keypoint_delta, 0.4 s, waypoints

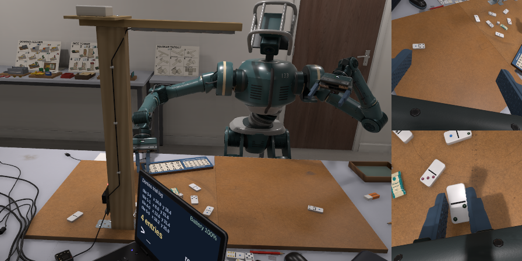R -183 578 1072, 11 77 -63, -98 0 -17, 24. L 514 312 1195, -59 55 -59, -73 -4 68, 110. Base. Camera 646, 1 36 93, 100 -3 0

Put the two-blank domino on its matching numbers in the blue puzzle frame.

R529495508448500485457500512 B500500500
